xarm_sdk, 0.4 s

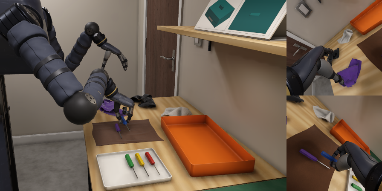R 422 -67 77, 0 0 -100, 100 10 0, 5, tips 15 33 124, 16 61 125, 7 45 63, -10 43 56, -22 42 51. L 413 252 239, 0 0 -100, -100 0 0, 96, tips 15 12 123, 21 -106 124, 4 -106 125, -13 -107 122, -28 -104 102. Base. Camera 265 -1173 520, 20 94 -28, 98 -20 2
right.set_servo_cartesian([422.5, -67.0, 76.6, -180.0, 0.0, 95.7])
right.set_gripper_position(45)
right.move_thumb(15.2, 33.0, 124.1)
right.move_index(16.1, 60.9, 125.2)
right.move_middle(6.7, 45.3, 62.7)
right.move_ring(-10.3, 42.8, 56.0)
right.move_little(-22.3, 42.1, 50.9)
left.set_servo_cartesian([413.5, 252.0, 239.4, 180.0, 0.0, -90.0])
left.set_gripper_position(850)
left.move_thumb(15.0, 12.0, 123.1)
left.move_index(21.1, -105.7, 124.2)
left.move_middle(4.0, -106.2, 125.3)
left.move_ring(-12.6, -106.9, 121.5)
left.move_little(-28.2, -104.4, 102.2)
base.move(0.0, 0.0, 0.0)

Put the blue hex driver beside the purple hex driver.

right.set_servo_cartesian([436.8, -11.9, 75.4, -180.0, 0.1, 92.5])
right.set_gripper_position(0)
right.move_thumb(18.2, 44.0, 121.1)
right.move_index(16.6, 50.9, 121.9)
right.move_middle(6.7, 45.3, 62.6)
right.move_ring(-10.7, 42.2, 55.8)
right.move_little(-21.9, 42.2, 50.9)
left.set_servo_cartesian([413.4, 252.1, 239.5, 180.0, 0.0, -90.0])
